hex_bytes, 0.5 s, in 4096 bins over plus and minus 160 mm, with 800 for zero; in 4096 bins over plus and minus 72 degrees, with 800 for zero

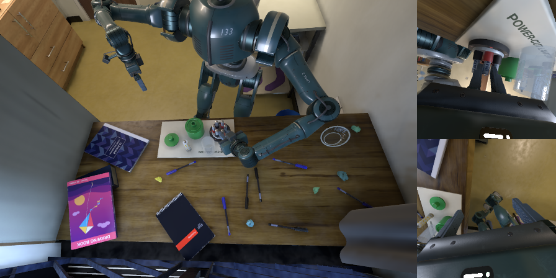R -367 637 627, 0 100 -1, -40 1 92, 110. L 0 771 404, -41 50 76, -88 1 -48, 19. Base. Camera 839, -8 90 44, 100 9 0

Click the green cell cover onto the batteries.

80080080080080080000076F8146BD7FF88A7FFD42800800800
